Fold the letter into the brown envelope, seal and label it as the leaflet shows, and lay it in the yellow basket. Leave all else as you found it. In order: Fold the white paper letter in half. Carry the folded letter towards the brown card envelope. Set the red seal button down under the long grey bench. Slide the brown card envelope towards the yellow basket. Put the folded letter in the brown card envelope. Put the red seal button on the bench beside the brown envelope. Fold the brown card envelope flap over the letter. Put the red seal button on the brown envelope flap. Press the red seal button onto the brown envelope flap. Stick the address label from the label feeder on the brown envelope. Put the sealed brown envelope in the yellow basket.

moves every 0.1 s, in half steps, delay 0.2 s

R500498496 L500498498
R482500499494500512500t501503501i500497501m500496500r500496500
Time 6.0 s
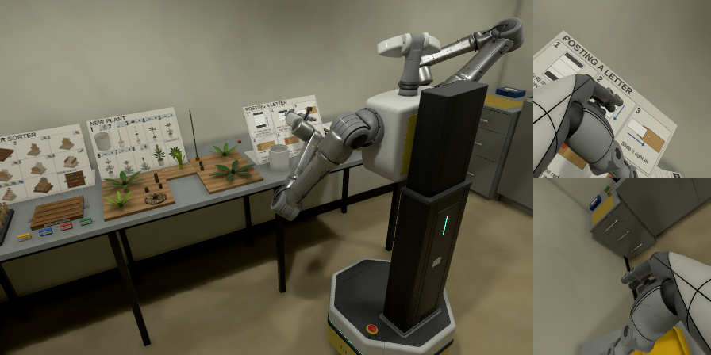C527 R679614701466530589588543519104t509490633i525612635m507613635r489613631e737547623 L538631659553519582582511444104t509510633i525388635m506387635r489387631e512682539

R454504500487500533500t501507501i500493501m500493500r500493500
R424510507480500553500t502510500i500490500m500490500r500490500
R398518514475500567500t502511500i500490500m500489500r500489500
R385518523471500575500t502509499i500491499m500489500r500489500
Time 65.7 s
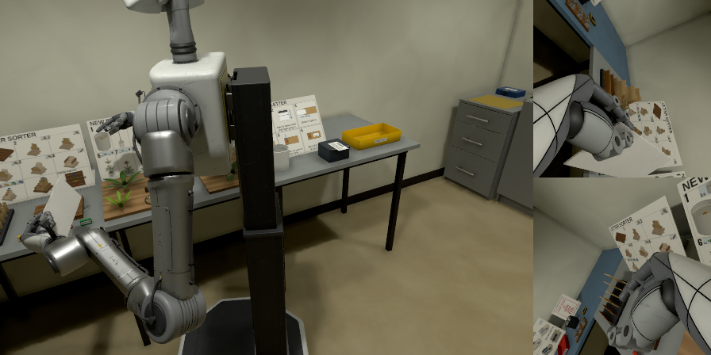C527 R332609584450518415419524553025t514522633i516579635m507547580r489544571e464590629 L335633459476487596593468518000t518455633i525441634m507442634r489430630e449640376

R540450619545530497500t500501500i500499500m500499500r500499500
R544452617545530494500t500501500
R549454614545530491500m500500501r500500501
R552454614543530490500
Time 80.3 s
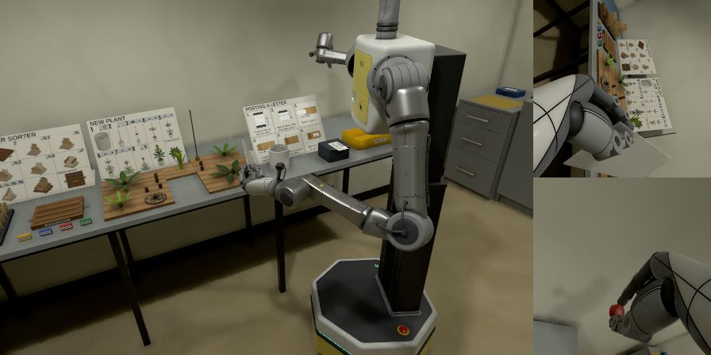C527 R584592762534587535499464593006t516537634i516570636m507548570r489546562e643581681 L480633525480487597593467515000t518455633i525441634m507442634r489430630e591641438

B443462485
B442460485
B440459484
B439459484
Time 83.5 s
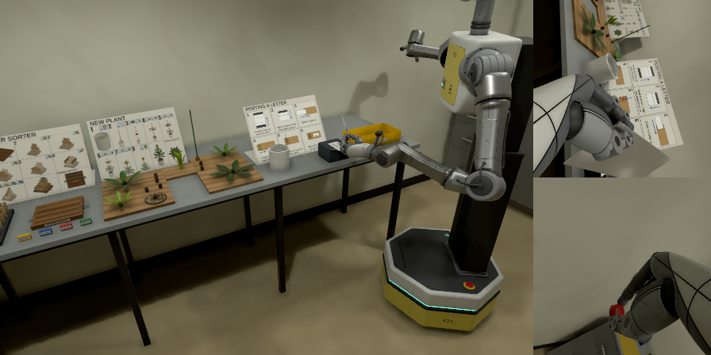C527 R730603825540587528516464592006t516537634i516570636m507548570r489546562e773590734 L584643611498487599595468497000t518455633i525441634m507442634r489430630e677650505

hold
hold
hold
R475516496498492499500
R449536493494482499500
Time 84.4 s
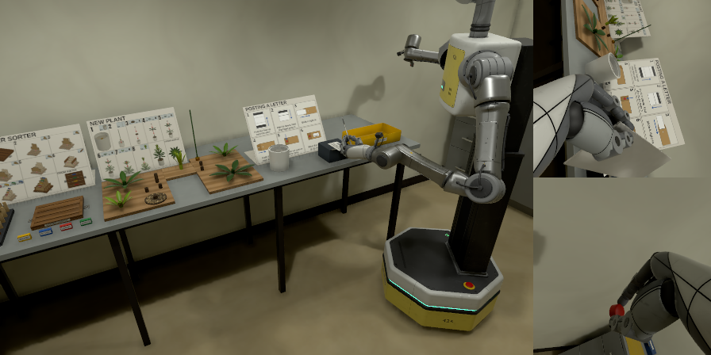C527 R721610824537588530504467594006t516537634i516570636m507548570r489546562e772595735 L584644611498487599595468497000t518455633i525441634m507442634r489430630e677652505

R409576492494452508500t503512497i502486497r500501498
R408576494494456508500t503514496i502485496m500501499
R408576494494464506500i502485495
R406574493496470503500e461530518
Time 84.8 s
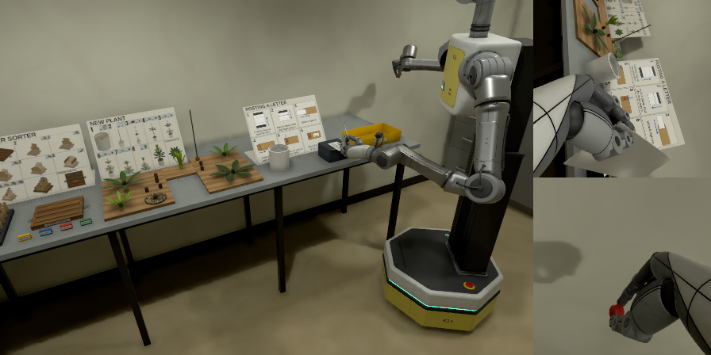C527 R700627823523591536471472591006t516537634i516570636m507548569r489547561e771599734 L584644611498487599595468497000t518455633i525441634m507442634r489430630e677652505

R402572493497474501500
R400568492496478498500t500511497i502487496
R397564489495480493500t499504499
R398558487492480489500t498491503i499507503m499498512r500497511
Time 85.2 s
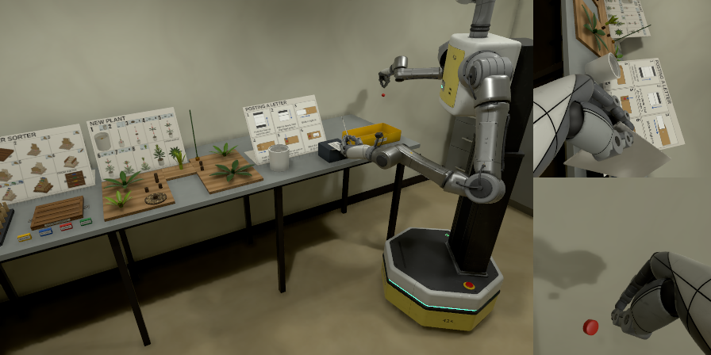C527 R680643822514592536451474583000t518546631i518559633m507549568r489547560e762606738 L584644611498487599595468497000t518455633i525441634m507442634r489430630e677652505

R435534490495486493500t499495503i499504503
R478508495t499498502i499501502
Rt500503501i500496500
R504496497500500500500t501505500i501494500
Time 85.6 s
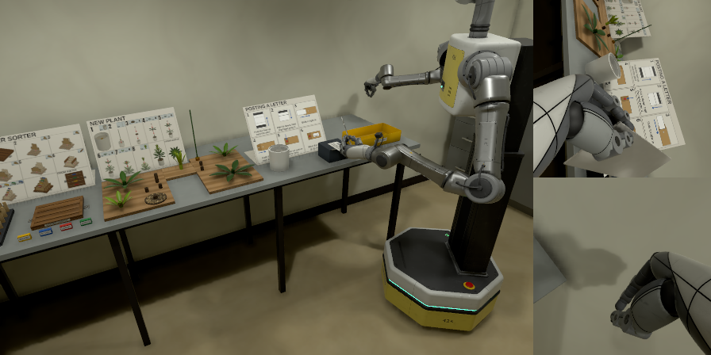C527 R660655820516593534439482577000t517541634i517563635m507547577r489544568e748610744 L584644611498487599594467497000t518455633i525441634m507442634r489430630e677652505

Ri501494500
Ri500496499
Rt501509498i501491497m500500499r500500499
Rt501511496i502490496m501500496r500500497
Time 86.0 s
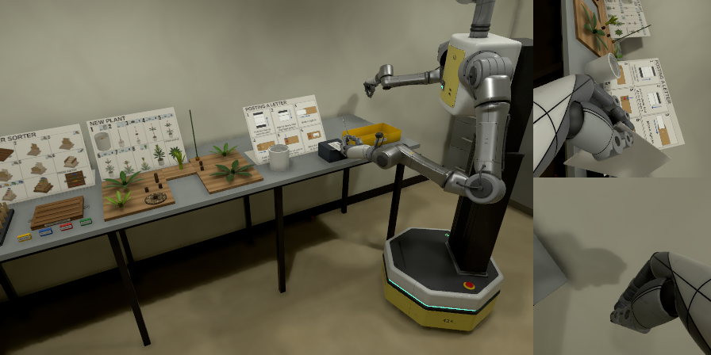C527 R660655820516593534439482577000t517544635i518559636m506547580r489544571e748610745 L584644611498487599595468497000t518455633i525441634m507442634r489430630e677652505

Rt501506498i501495498
Rm500500497r500500497
Rm500500497r500500497
Ri501495499r500501497
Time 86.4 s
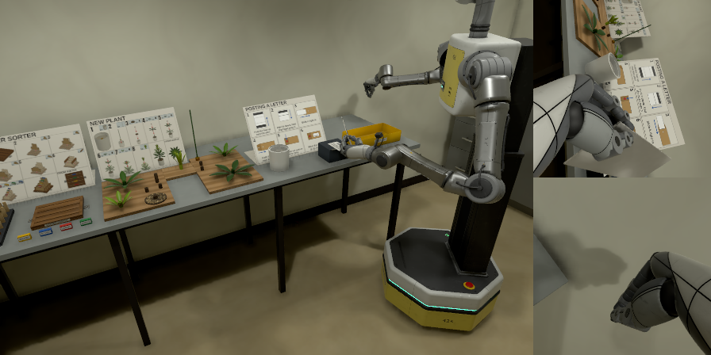C527 R660655820516593534439482577000t518546635i518557636m507547577r489544569e748610745 L584644611498487599595468497000t518455633i525441634m507442634r489430630e677652505

hold
Rt501504498
R513504484498498499500i501495498
R529516468494494494500
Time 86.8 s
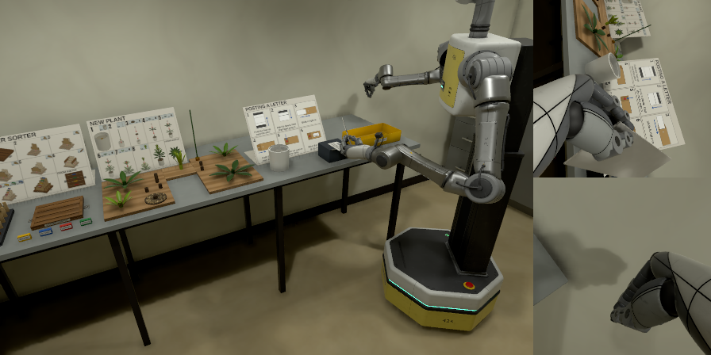C527 R660656820516593534439482577000t518545635i518558636m507547574r489545565e748610745 L584644611498487599595468497000t518455633i525441634m507442634r489430630e677652505

R545530449491492491500i500496499
R556538437489490487500
R563542429487488486500t501504499
R565544428485488485500
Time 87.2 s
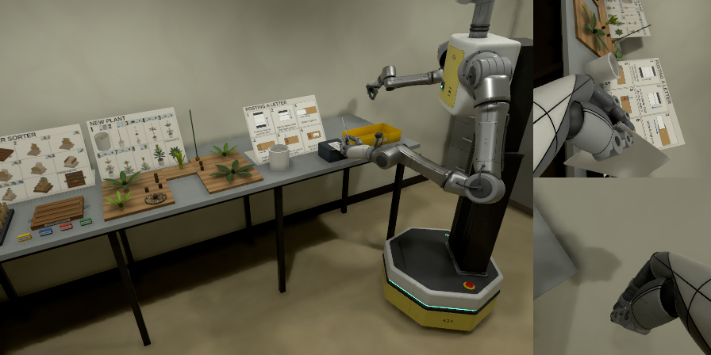C527 R665659814518593532435487575000t518545634i518558636m507547574r489545565e753609742 L584644611499487599595468497000t518455633i525441634m507442634r489430630e677652504

R565544428485488485500e551470477
R563544429485488485500i501497498
R564544427485488485500
R564544427485488485500
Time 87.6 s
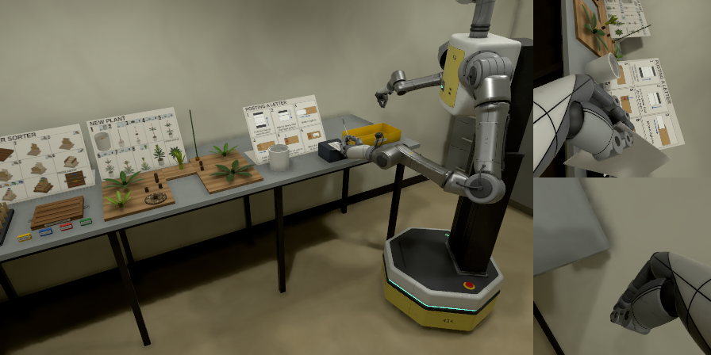C527 R679669799525594525428501570000t517544634i518557636m507547574r489545565e765605736 L584644611499487599595468497000t518455633i525441634m507442634r489430630e677652505

R562542431485488485500
R555538439486490488500
R544530451490492490500
R531522462492494494500t501503498
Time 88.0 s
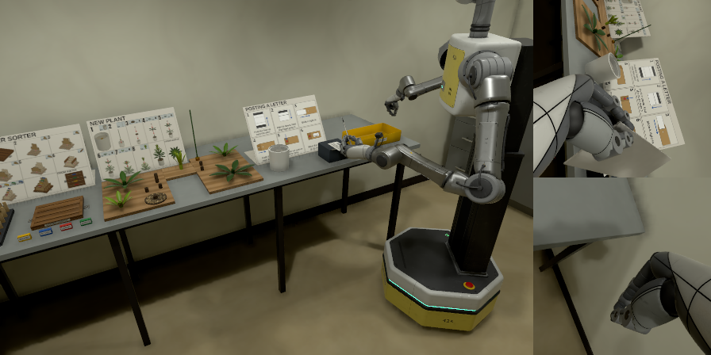C527 R691678785532593519424514563000t518545634i518558635m507547574r489545565e774600730 L584644611499487599595468497000t518455633i525441634m507442634r489430630e677652505

R519512476496496495500
R507504490496498498500
hold
hold
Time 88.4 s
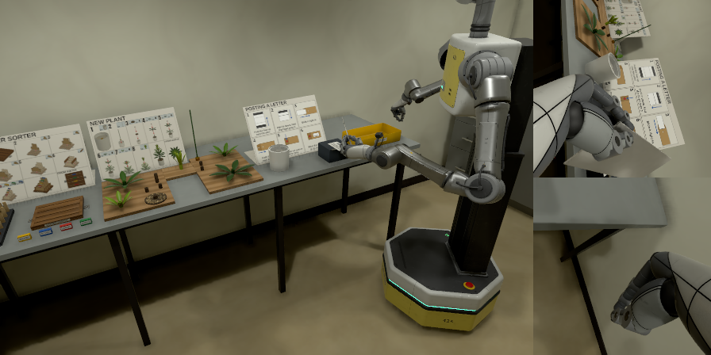C527 R700684776537592515421523557000t518545633i518558635m507547574r489545565e778598727 L584644611499487599595468497000t518455633i525441634m507442634r489430630e677652505

hold
Ri501497499
R505504496499498502500
R508524489499488506500
R514546478500476513500
